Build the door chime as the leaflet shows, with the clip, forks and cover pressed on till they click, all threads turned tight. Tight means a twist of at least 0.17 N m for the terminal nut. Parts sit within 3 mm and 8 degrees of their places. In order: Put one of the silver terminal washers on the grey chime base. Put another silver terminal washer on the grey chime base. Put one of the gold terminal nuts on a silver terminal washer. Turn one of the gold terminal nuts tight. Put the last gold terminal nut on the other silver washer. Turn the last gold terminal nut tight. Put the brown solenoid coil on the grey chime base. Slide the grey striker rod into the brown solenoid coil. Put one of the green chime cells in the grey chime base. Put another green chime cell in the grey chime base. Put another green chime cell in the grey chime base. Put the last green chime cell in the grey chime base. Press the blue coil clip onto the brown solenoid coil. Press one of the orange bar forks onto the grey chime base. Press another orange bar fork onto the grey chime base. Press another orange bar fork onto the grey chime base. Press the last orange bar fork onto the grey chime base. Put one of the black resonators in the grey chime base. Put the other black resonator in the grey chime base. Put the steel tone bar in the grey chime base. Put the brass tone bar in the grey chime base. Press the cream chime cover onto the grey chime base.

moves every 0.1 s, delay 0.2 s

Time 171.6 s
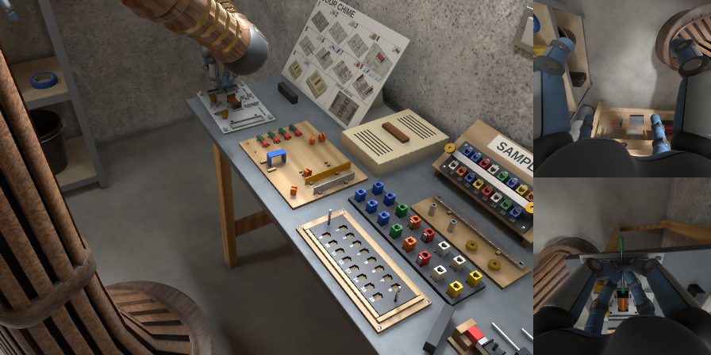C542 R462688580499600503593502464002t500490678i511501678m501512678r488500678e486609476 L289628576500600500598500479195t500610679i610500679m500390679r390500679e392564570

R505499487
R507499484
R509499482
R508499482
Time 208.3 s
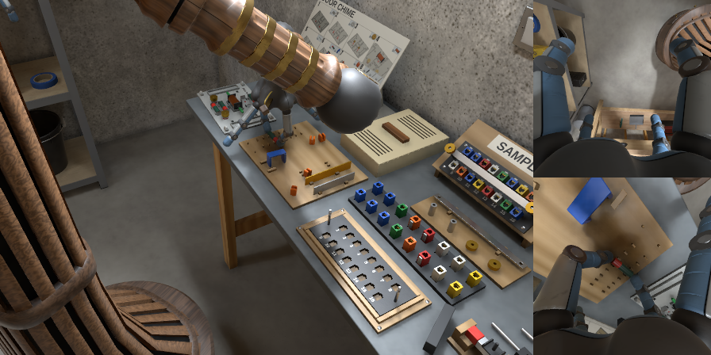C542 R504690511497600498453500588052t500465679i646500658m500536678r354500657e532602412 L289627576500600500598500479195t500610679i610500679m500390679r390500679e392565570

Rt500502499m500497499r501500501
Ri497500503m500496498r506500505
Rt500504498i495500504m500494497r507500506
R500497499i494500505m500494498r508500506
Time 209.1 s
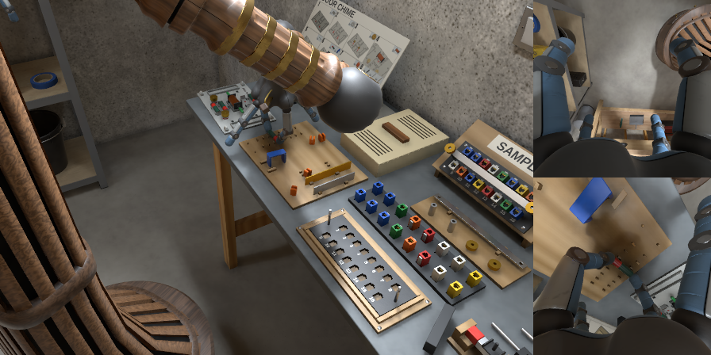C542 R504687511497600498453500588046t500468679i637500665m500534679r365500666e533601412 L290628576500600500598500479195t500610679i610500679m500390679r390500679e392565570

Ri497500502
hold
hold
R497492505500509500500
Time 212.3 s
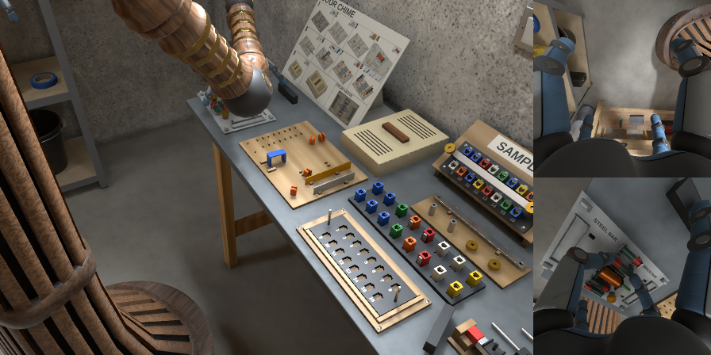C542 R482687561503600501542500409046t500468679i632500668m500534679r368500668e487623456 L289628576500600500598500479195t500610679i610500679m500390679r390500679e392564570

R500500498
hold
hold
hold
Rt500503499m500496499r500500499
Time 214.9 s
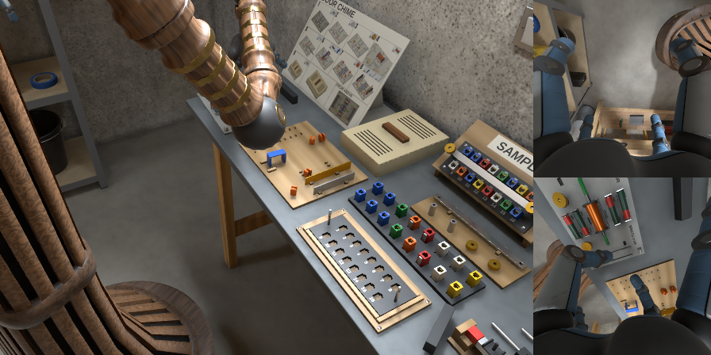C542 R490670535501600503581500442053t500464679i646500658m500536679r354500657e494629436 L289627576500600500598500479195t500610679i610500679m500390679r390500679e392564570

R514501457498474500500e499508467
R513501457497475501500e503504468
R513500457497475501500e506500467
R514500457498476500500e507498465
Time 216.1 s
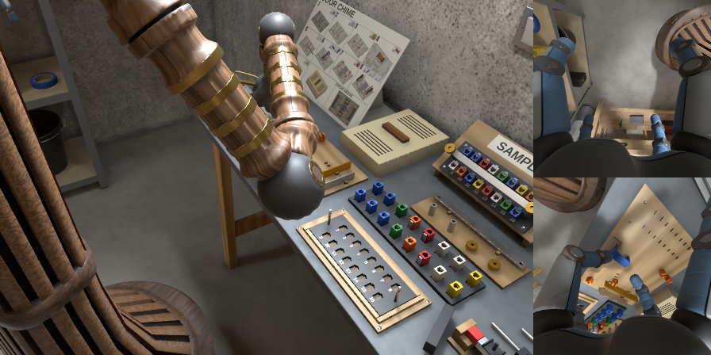C542 R505674484501600499593499538053t500464679i646500658m500536679r354500657e508623383 L290627576500600500598500479195t500610679i610500679m500390679r390500679e392564570

hold
hold
R499505498
R499511499500501500500
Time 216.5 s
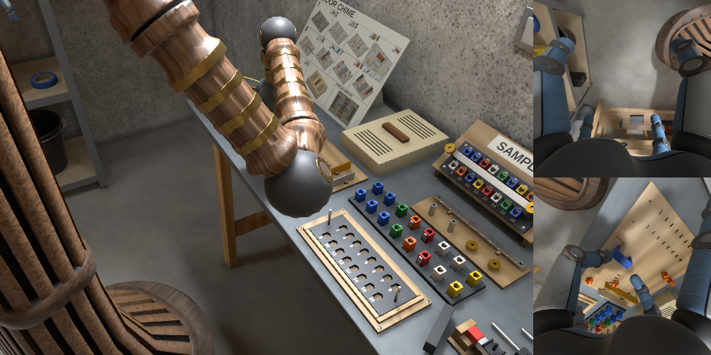C542 R505676484501600498592500539053t500464679i646500658m500536679r354500657e511621381 L290628576500600500598500479195t500610679i610500679m500390679r390500679e392565570

R499515499
R499516499
R500513499
R500509499
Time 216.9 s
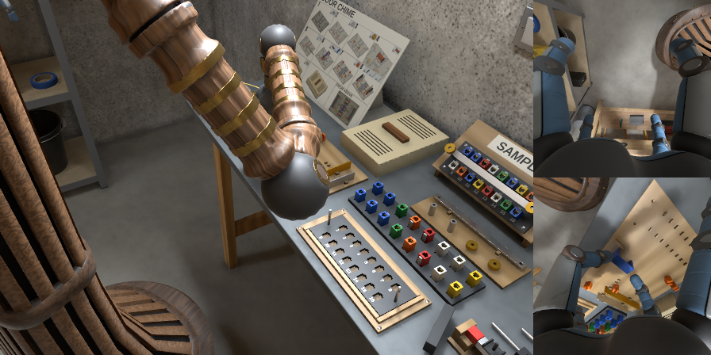C542 R505681483500600498592500538053t500464679i646500658m500536679r354500657e509622381 L290627576500600500598500479195t500610679i610500679m500390679r390500679e392565570

hold
hold
Rt500502500m500497500
Rt500504500m500495500
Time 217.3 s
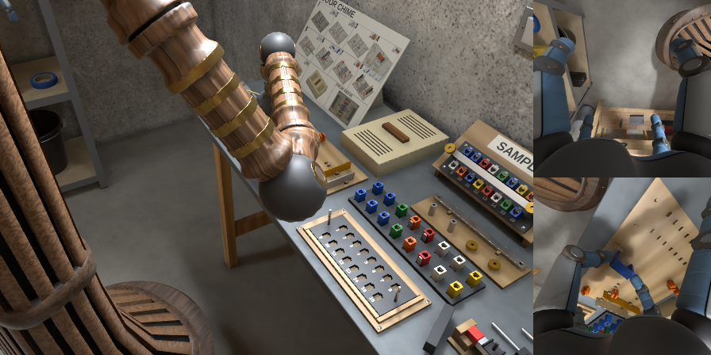C542 R505684484500600498592500538053t500464679i646500658m500536679r354500657e508622381 L290627576500600500598500479195t500610679i610500679m500390679r390500679e392565570

Rt500504500m500495500
Rt500504500m500495500
Rt500501500m500497499
Rt500503498i497500503m500493497r505500504
Ri494500505r507500506
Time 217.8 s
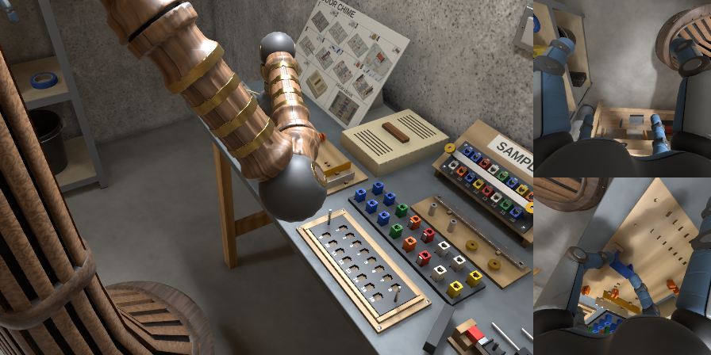C542 R505684484501600498592500538045t500467679i646500658m500532680r354500657e508622381 L290628576500600500598500479195t500610679i610500679m500390679r390500679e392565570

R499498499t500506498i493500506m500493497r508500506
R499494499i493500506r508500506
R500489499i493500505r508500506
R500486499t500505498i496500503r507500505
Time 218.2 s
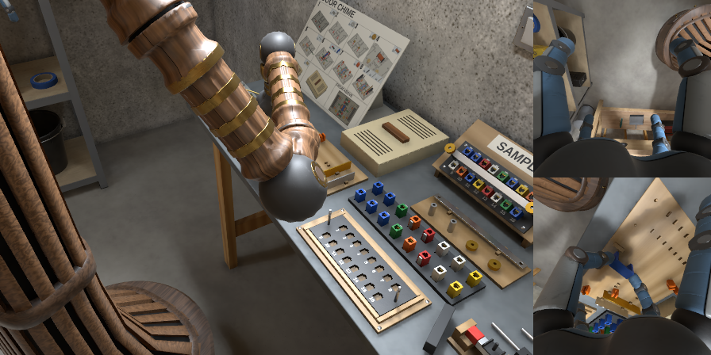C542 R505684483501600498592500538044t500467679i640500663m500531679r362500664e508622381 L290628576500600500598500479195t500610679i610500679m500390679r390500679e392565570

R499490499i498500502r508500505
Ri496500502
Ri499500501
hold
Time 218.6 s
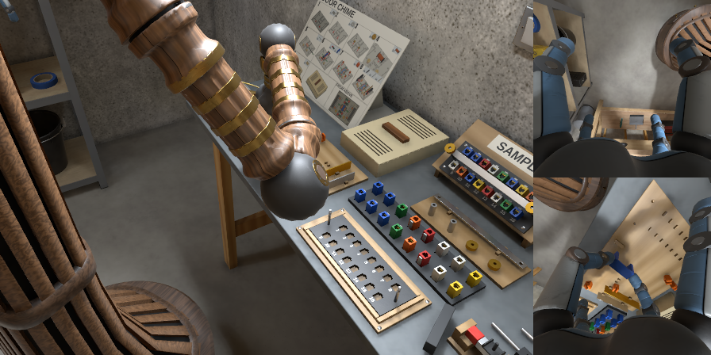C542 R505679483501600498592500538044t500468679i636500666m500531679r371500670e509622381 L290628576500600500598500479195t500610679i610500679m500390679r390500679e392565570

R500497500t500506498i505500496m500492497e504497503
R498488503t500509496i502500498m500487495r503500502e518487508
R495479509t500511495i499500501m500485493r506500504e532477515
R489481522i499500500r508500504e530480530
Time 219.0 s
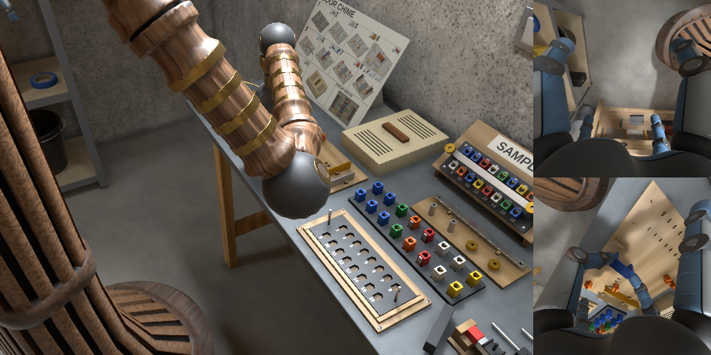C542 R505678484501600498592500538044t500468679i632500669m500531679r373500671e510621381 L290627576500600500598500479195t500610679i610500679m500390679r390500679e392564570

R485488534m500484493e515493543
R480493542i499500501r505500502e503502550
R477496548500499500500i493500504r503500502e498504555
R475499551e495503558
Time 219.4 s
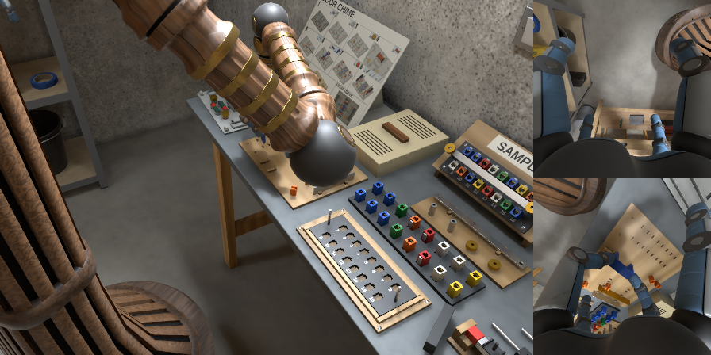C542 R500672496501600498592500538043t500468679i629500670m500531679r381500675e521614393 L290627576500600500598500479195t500610679i610500679m500390679r390500679e392565570

R475500552501499500500i497500502r502500501e494500558
R476499553i497500501e493496557
R476499552502498500500e498485558
R476500552e501476559
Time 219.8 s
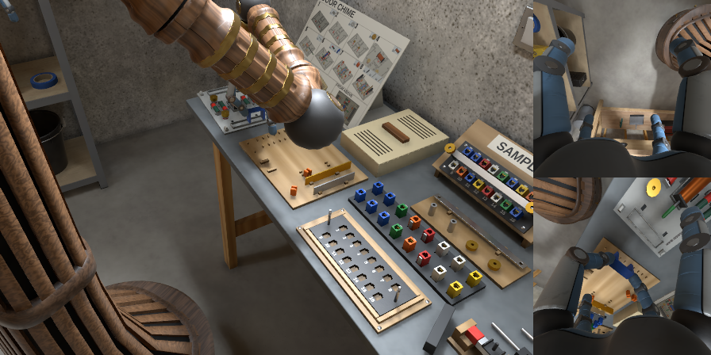C542 R490671519500600497592501539043t500468679i624500674m500531679r384500677e519615419 L289628576500600500598500479195t500610679i610500679m500390679r390500679e392565570

R476500554i496500502e493479558
R476503554502499500500i495500502e483485555
R479514548e478491547
R484523537502499500500e478495535
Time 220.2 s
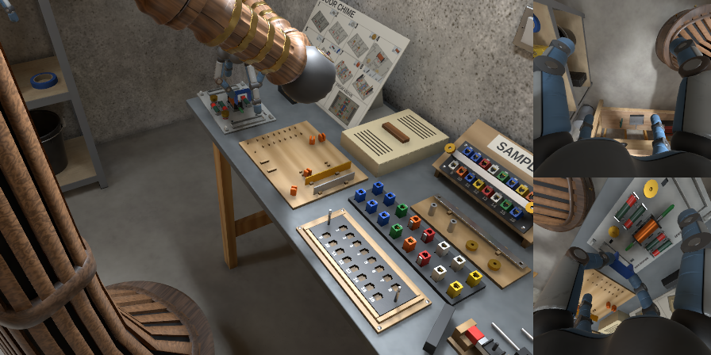C542 R479671543500600497591501541043t500468679i619500676m500531679r384500677e518607445 L289628576500600500598500479195t500610679i610500679m500390679r390500679e392565570

R491526519
R499522505
R502513498
hold
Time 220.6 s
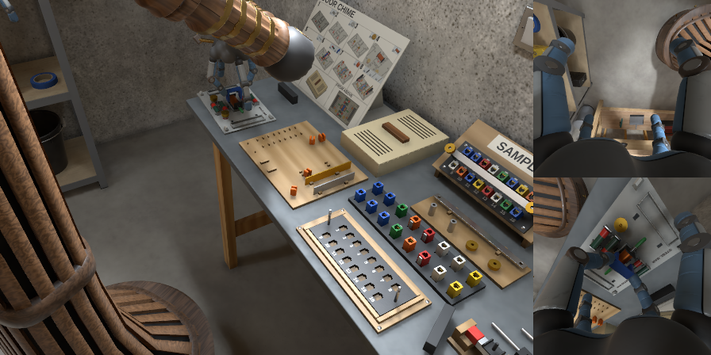C542 R473681557500600497591501542043t500468679i616500677m500531679r384500677e509605461 L289628576500600500598500479195t500610679i610500679m500390679r390500679e392564570

hold
hold
R500501498
R500502498
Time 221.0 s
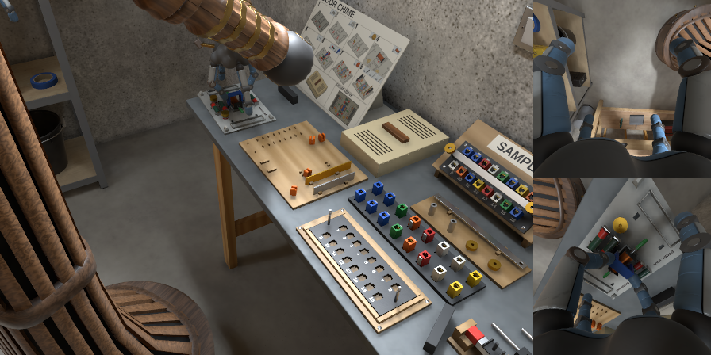C542 R473683557500600498591500542043t500468679i616500677m500531679r384500677e508606460 L289628576500600500598500479195t500610679i610500679m500390679r390500679e392564570

R500504498
R500506498
R500504498
hold
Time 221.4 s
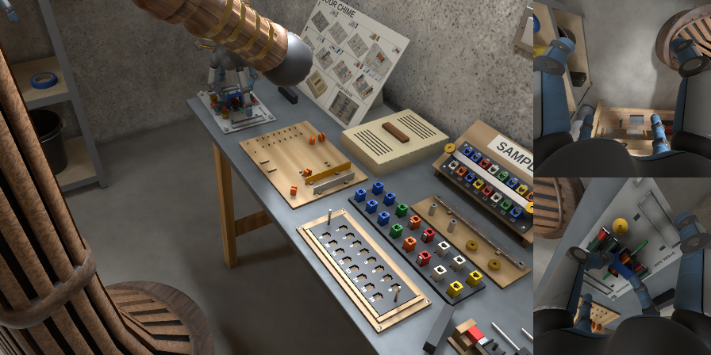C542 R473685557500600498591500542043t500468679i616500677m500531679r384500677e508607459 L289628576500600500598500479195t500610679i610500679m500390679r390500679e392564570

hold
R500502498t500517492i503500499m499476488r497500499
R500504498t500524487m499466480
R500505499t500525486i501500500m500465479r499500499
R500507499t500524487i498500501r502500500
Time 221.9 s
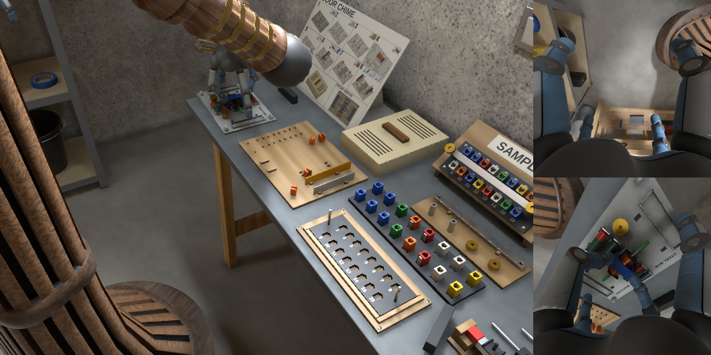C542 R473686557500600498591500542042t500469678i618500676m500530679r383500677e507607459 L289628576500600500598500479195t500610679i610500679m500390679r390500679e392564570

R501509498
R501511498
R501513498
R501515498
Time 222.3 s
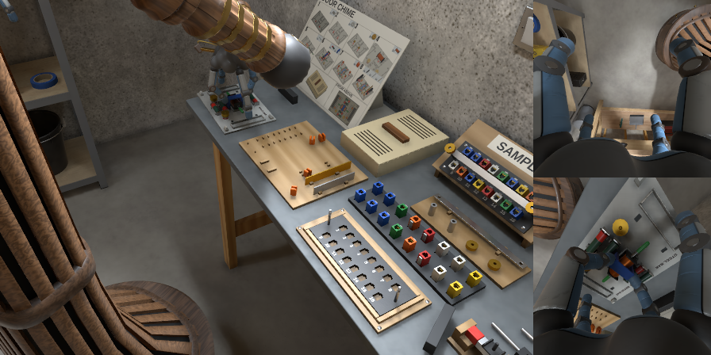C542 R473687557500600499591500542041t500470678i617500677m500530678r384500676e507608459 L289628576500600500598500479195t500610679i610500679m500390679r390500679e392564570

hold
R500514498
hold
hold
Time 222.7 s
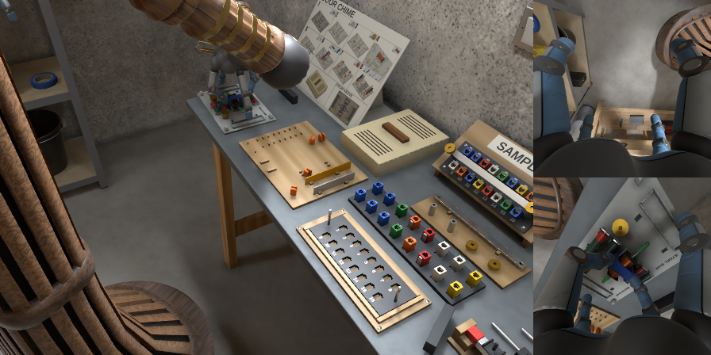C542 R473687557500600499591500542041t500469677i617500677m500530677r384500676e507608459 L289628576500600500598500479195t500610679i610500679m500390679r390500679e393564570

hold
hold
hold
hold
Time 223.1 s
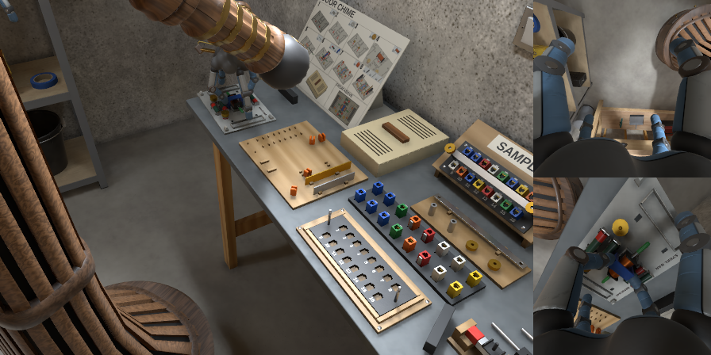C542 R473687557500600499591501542041t500470677i617500677m500530677r384500676e507608459 L289628576500600500598500479195t500610679i610500679m500390679r390500679e393564570

R500505498t500522489i499500500m500468483r501500501e501498503
R500498498t500515493m500477489
R500498498t500505498m500491497r501500500
Rt500500499i501500500m500500499r500500499
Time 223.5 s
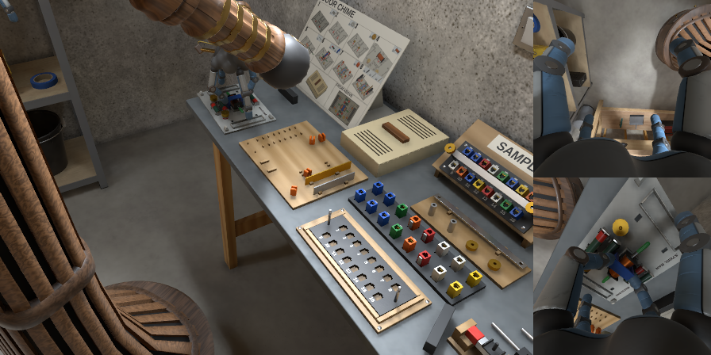C542 R473687557500600498591500542041t500470677i616500677m500530677r384500676e507607460 L289628576500600500598500479195t500610679i610500679m500390679r390500679e393565570

Rt500500499m500501499r499500499
R500499498t500499499m500501499
hold
R500498499i502500499m500500499r498500499
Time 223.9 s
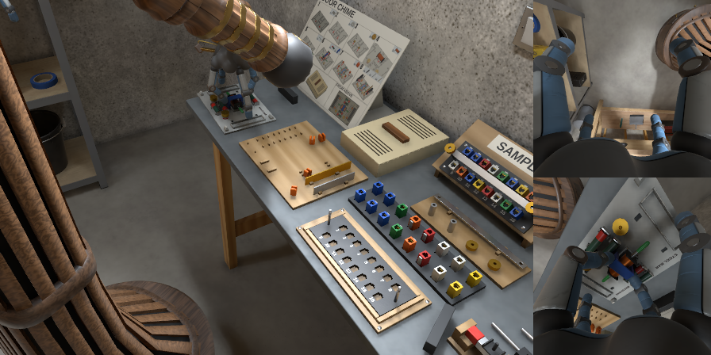C542 R473687557500600498591500542045t500467678i617500677m500532678r385500676e508607459 L289628576500600500598500479195t500610679i610500679m500390679r390500679e392564570

R500492499
R502484497500499500500
R510474491499496500500t500501500m500499500r499500500
R520469482499491499500t500499502i528500481m500502502r471500482
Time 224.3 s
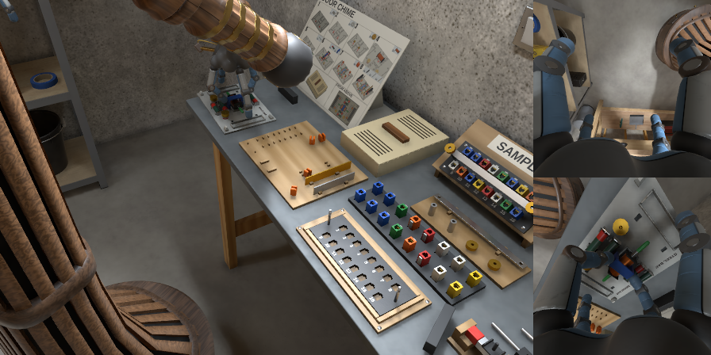C542 R473684557500600498591500542047t500466677i618500676m500533677r383500676e509606459 L289628576500600500598500479195t500610679i610500679m500390679r390500679e392564570

R533477471499484499500t500504502m500496502e528488478
R543489461498479499500t500509501m500491501e532488469
R548495457497476498500t500512500m500489500e532487465
R548499457497474498500t500506500m500494500e530486464
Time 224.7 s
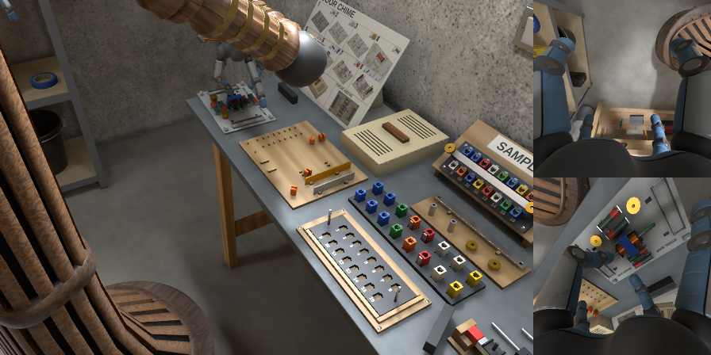C542 R484674547502600498582499558044t500469679i642500661m500532679r357500661e520602448 L289628576500600500598500479195t500610679i610500679m500390679r390500679e392564570

R547500457497472498500t500504498i499500501m500494497r501500501e529483463
R547500457497472497500t500502500i501500500m500498500r500500499e528481461
R547500457497473497500t500501500m500499500e526479460
R547500457498474497500t500504498i497500503m500494497r502500502e523478458
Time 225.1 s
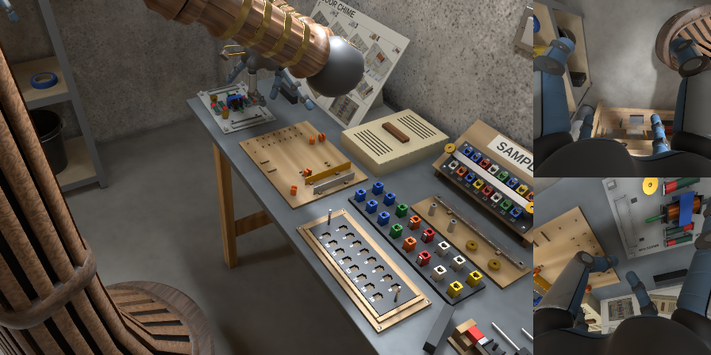C542 R504673529507600497552499586024t500478678i645500658m500522678r355500658e533595429 L289628576500600500598500479195t500610679i610500679m500390679r390500679e392564570

R545502459499477497500t500501500i499500500m500499500r499500499e519480458
R541505463499481498500e514483462
R528511474499488499500t500503499i500499500m500495498r503500502e507491476
R514514486499493499500t500501501i504500496m500500501r499500499
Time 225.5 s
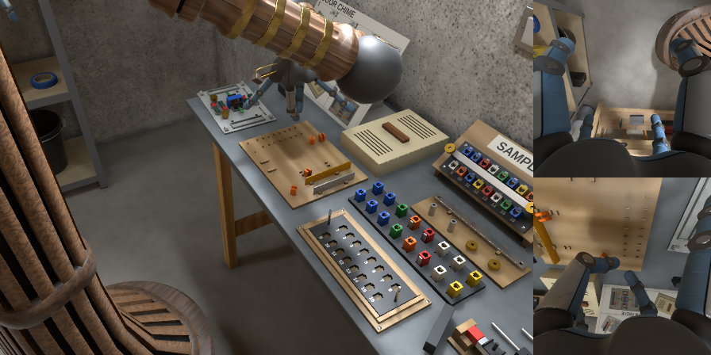C542 R522674513512599498520499598019t500481677i644500660m500519677r355500659e540588414 L289627576500600500598500479195t500610679i610500679m500390679r390500679e392564570

R504509495t500501500i505500496m500499500
R500502499t500504498i502500498m500494497r502500502
Rt500501500i504500497m500501500r499500499
Rt500504498i500500499m500496498r502500502
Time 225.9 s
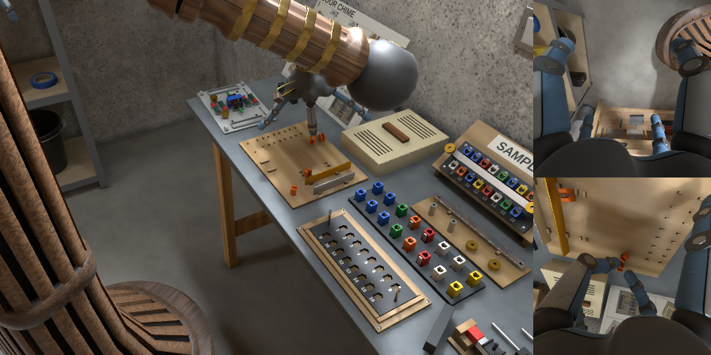C542 R530679505514599499506500600017t500482678i643500660m500518677r355500658e542586406 L290627576500600500598500479195t500610679i610500679m500390679r390500679e392565570

Rt500507497i495500504m500491496r505500505
Rt500509495i491500507m500487493r508500506
Rt500494503i506500495m500506504r497500497
R499499500i507500494
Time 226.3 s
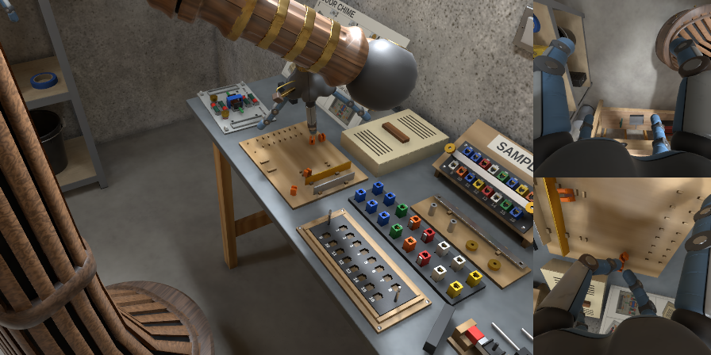C542 R530679505514599499507500600007t500487676i640500663m500513675r357500660e542586406 L290627576500600500598500479195t500610679i610500679m500390679r390500679e392565570

hold
Ri505500496
Ri507500494
Ri508500493
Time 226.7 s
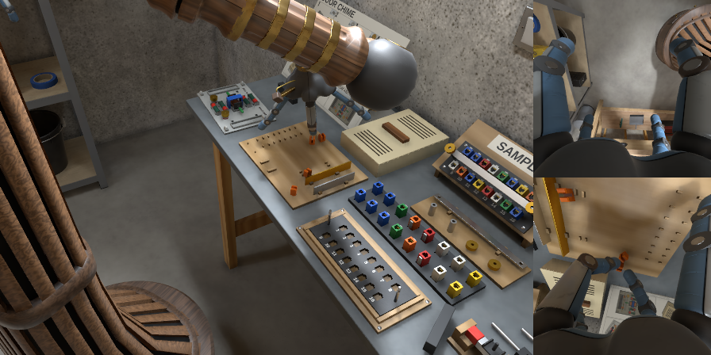C542 R530679505514599499507500600017t500482678i639500663m500518678r355500658e542586406 L290627576500600500598500479195t500610679i610500679m500390679r390500679e392565570

R499503499i504500496
R499508499500499500500
R500513499
R500516499
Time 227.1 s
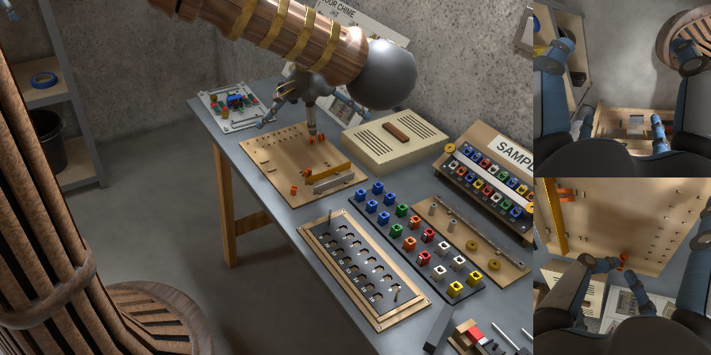C542 R530680505514599499507500600018t500481679i646500658m500519679r354500657e542587406 L290627576500600500598500479195t500610679i610500679m500390679r390500679e392565570

R499515499
R499511498
R499506499
hold
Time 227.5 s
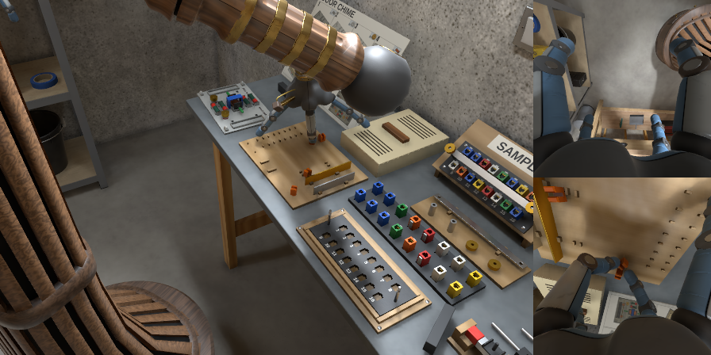C542 R530686505514599499506501600018t500481679i646500657m500519679r354500657e540590407 L290627576500600500598500479195t500610679i610500679m500390679r390500679e392565570

hold
R500499499t500503500m500498500
Rt500505500m500495500
Rt500505500
Rt500505500m500495500
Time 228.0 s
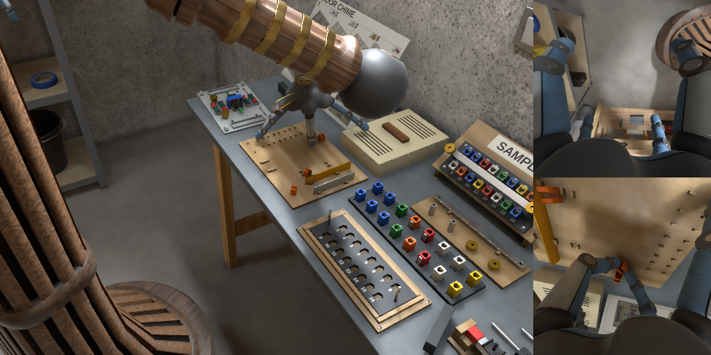C542 R530688505514599499506500600016t500483679i646500657m500518679r354500657e540590407 L290627576500600500598500479195t500610679i610500679m500390679r390500679e392565570

Rt500502499i499500501m500497498r501500501
Rt500502498i495500505m500496497r504500504
Ri494500505r505500504
R499497499i493500506r507500506
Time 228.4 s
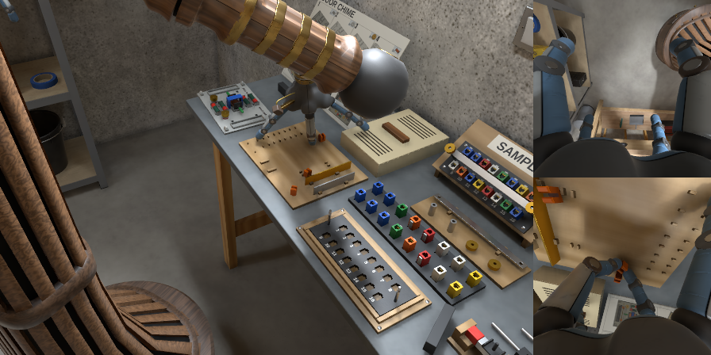C542 R530687505514599499506500600011t500486680i646500657m500516680r354500657e540590407 L290627576500600500598500479195t500610679i610500679m500390679r390500679e392565570

R499494499i496500503r507500506
R500489499i496500503r506500504
R500485499
R499489499i497500502r502500501
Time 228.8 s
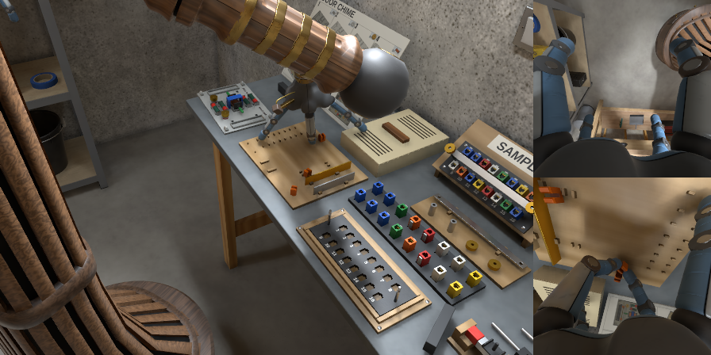C542 R530686505514599499506500600011t500485679i639500664m500515679r361500664e540590406 L290627576500600500598500479195t500610679i610500679m500390679r390500679e392565570

hold
hold
hold
R497489501t500505497i499500501m500493496r501500501e503494505
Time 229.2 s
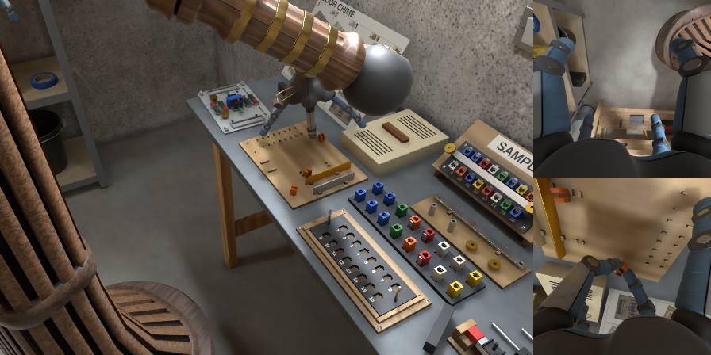C542 R530682505514599499506500600011t500485679i635500666m500515679r365500666e541588406 L290627576500600500598500479195t500610679i610500679m500390679r390500679e392565570

R492479506500502500500t500508495i494500504m500488493r505500504e504492509
R479479517500506500500t500509494i492500505m500486492r508500505e499499524
R465486528500510500500t500509495i492500505r508500505e492508539
R457492536500513500500i492500505r508500505e485514548
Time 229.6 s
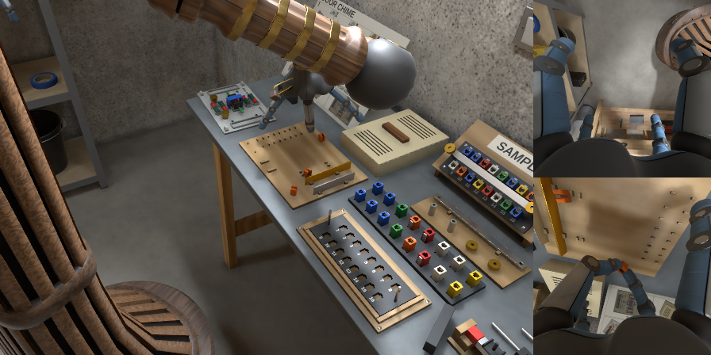C542 R528677507514599499508500600009t500486678i632500669m500515678r368500668e542587407 L290627576500600500598500479195t500610679i610500679m500390679r390500679e392565570

R455497537499516500500i492500505r508500504e480516552
R455499537499517500500e477515552
R455500537500517500500r505500502e474514551
R455500536501518500500r504500502e472513549
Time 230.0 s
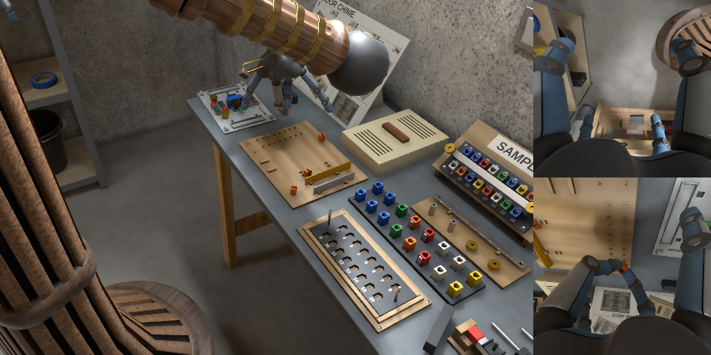C542 R507674526512599494533501594009t500486678i621500675m500515678r380500675e534593432 L290628576500600500598500479195t500610679i610500679m500390679r390500679e392565570

R456499536501519500500e469511548
R456499536500519500500e467508547
R456499537500519500500e465504547
R455500537501518500500e464502545
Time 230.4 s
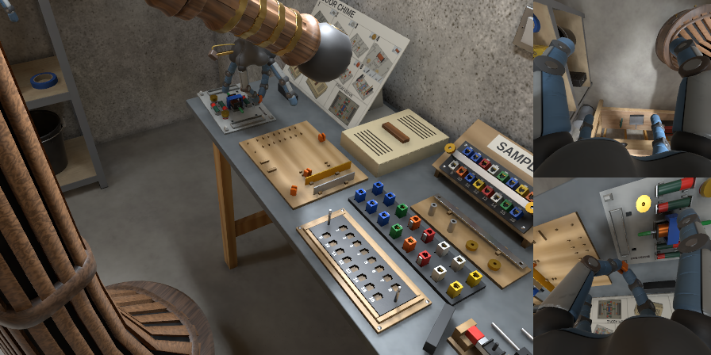C542 R490674540510599491556502583009t500486678i620500676m500514678r383500677e525597448 L289627576500600500598500479195t500610679i610500679m500390679r390500679e392565570

R456500536501517500500e463500542
R457501536501516500500e462497541
R458503535502516500500e461495538
R464513530502514500500
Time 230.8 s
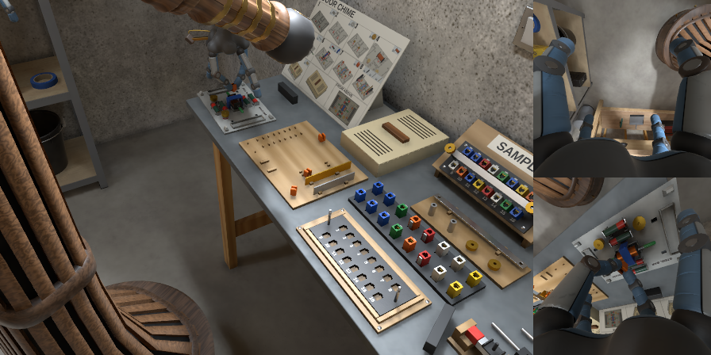C542 R468675559507599487579503562009t500486678i620500676m500514678r384500677e505598473 L289628576500600500598500479195t500610679i610500679m500390679r390500679e392565570

R473523523502511500500
R486525512502506500500
R497521504502503501500
R502512500
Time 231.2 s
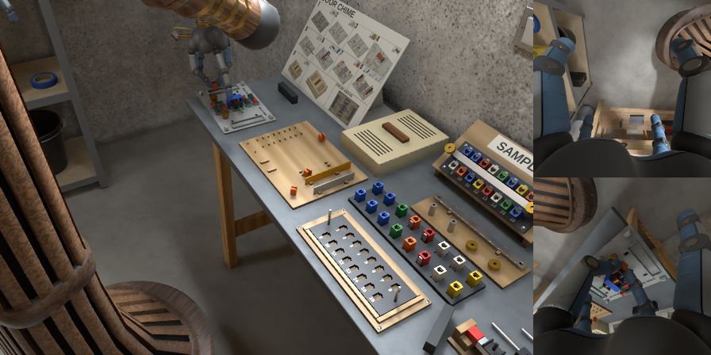C542 R455682570505599486588502548009t500486678i620500676m500514678r384500677e492598483 L289628576500600500598500479195t500610679i610500679m500390679r390500679e392564570

hold
hold
hold
hold
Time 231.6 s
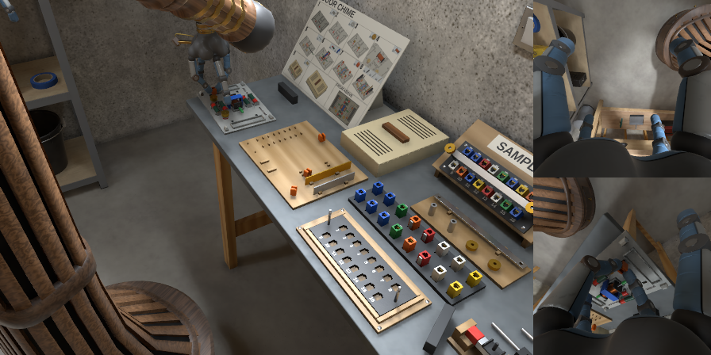C542 R456687571504599487589503546009t500486678i620500676m500514678r384500677e489599483 L290627576500600500598500479195t500610679i610500679m500390679r390500679e393564570

R500499498
R500500498500501498500
R500501498500502496500
R500503498500502497500m498487493r501500500
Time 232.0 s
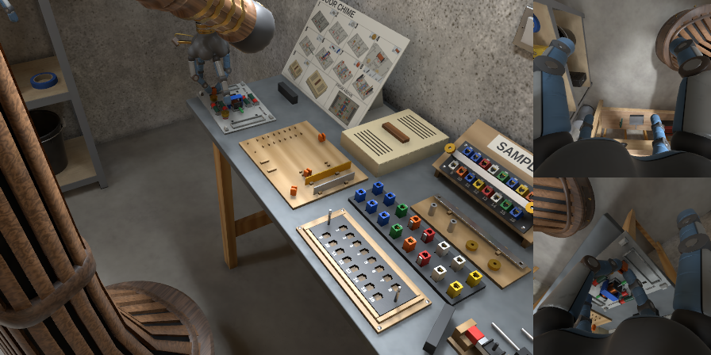C542 R455687571504599487589502546009t500486678i620500676m500514678r384500677e489599483 L289628576500600500598500479195t500610679i610500679m500390679r390500679e392564570

R500506498
R501506498
hold
hold
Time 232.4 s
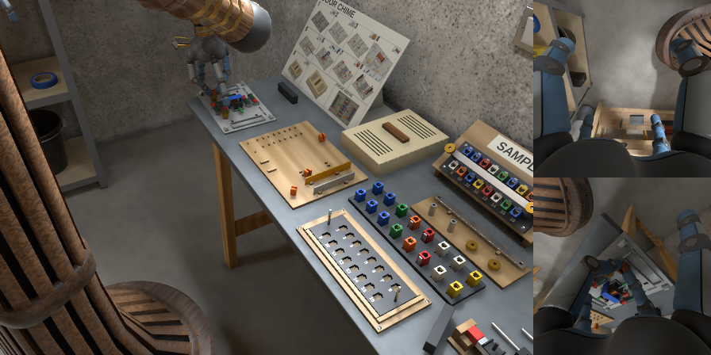C542 R455689570508599486590499544009t500486678i620500676m499515678r385500677e487600484 L289628576500600500598500479195t500610679i610500679m500390679r390500679e392564570

hold
Rm500487493
hold
hold
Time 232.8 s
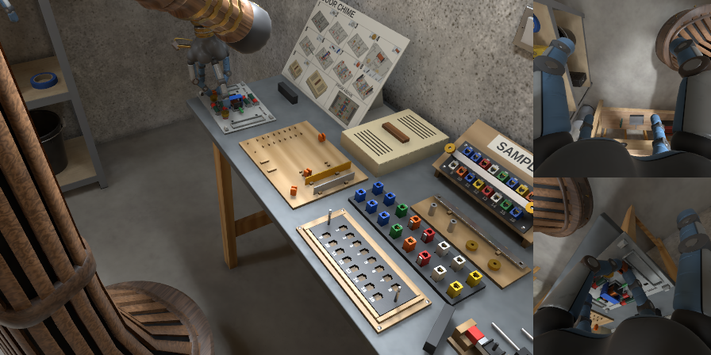C542 R456689570508599487590499544009t500486678i620500676m499515678r385500677e487600484 L289628576500600500598500479195t500610679i610500679m500390679r390500679e392564570

hold
R501501498t500515491i501500499m500478486r497500499
R501503498t500522485m500468477
R500505498t500522485i500500499r499500500
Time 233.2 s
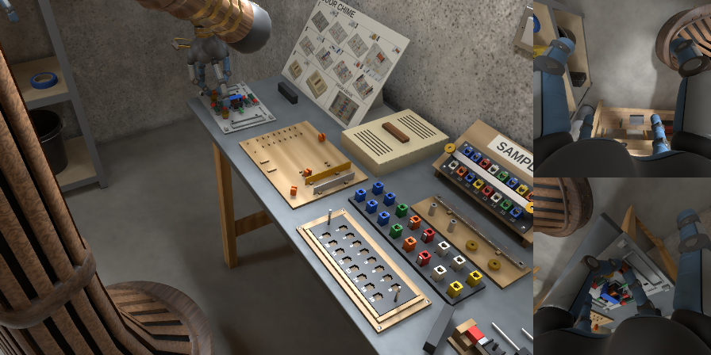C542 R456690570508599487590499544008t500487678i620500676m499514678r384500677e487600484 L289628576500600500598500479195t500610679i610500679m500390679r390500679e392564570

R500507498i498500501
R500508498i496500502m501468477r502500501e495498505
R500510498
R501512498
